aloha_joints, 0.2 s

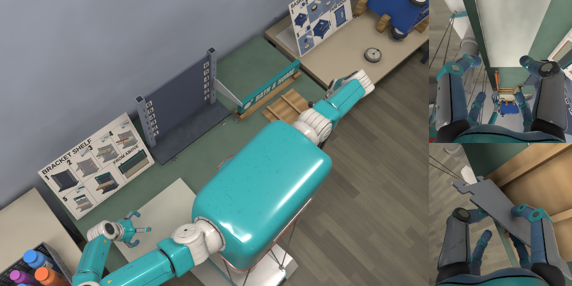R joints -4 80 -61 63 -31 57 -162, 113 -590 57, -3 55 -84, 16 -82 -54, 47, tips 0 -30 123, 30 0 124, 0 31 124, -30 0 123. L joints 56 97 -88 126 -67 41 60, 284 330 258, -5 -49 -87, 77 53 -35, 80, tips 0 47 124, 47 0 123, 0 -47 123, -47 0 123. Torso joints 561. Base. Camera -205 453 1788, 31 -34 -89, -73 -69 1
[0.973, 1.685, -1.537, 2.200, -1.164, 0.721, 1.042, 0.63, 0.000, 0.047, 0.124, 0.047, 0.000, 0.123, 0.000, -0.047, 0.123, -0.047, 0.000, 0.123, -0.077, 1.398, -1.058, 1.098, -0.539, 0.996, -2.832, 0.37, 0.000, -0.030, 0.123, 0.030, 0.000, 0.124, 0.000, 0.031, 0.124, -0.030, 0.000, 0.123, 0.561, 0.000, 0.000, 0.000]

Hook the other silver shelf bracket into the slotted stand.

[0.973, 1.685, -1.537, 2.200, -1.165, 0.721, 1.042, 0.64, 0.000, 0.047, 0.124, 0.047, 0.000, 0.123, 0.000, -0.047, 0.123, -0.047, 0.000, 0.123, -0.058, 1.361, -1.048, 1.034, -0.526, 1.059, -2.856, 0.28, 0.000, -0.024, 0.123, 0.024, 0.000, 0.124, 0.000, 0.024, 0.124, -0.024, 0.000, 0.123, 0.561, 0.000, 0.000, 0.000]
